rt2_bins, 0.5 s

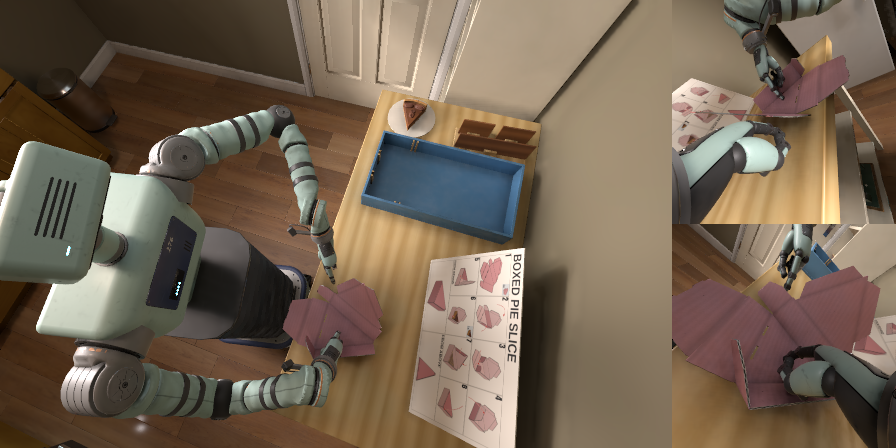R 434 -154 18, -8 -15 -99, 47 87 -17, 0, tips 28 66 79, 24 92 102, 5 34 54. L 404 92 20, 4 -8 -100, -49 87 -9, 0, tips 28 -65 80, 24 -92 102, 4 -34 54. Base. Camera 505 -107 971, -10 33 -94, 99 11 -6

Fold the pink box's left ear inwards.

0 128 128 128 128 128 128 255 128 128 128 128 128 128 128 128 128 103 96 129 128 128 135 255 128 128 128 128 128 128 128 128 128 128 128 128
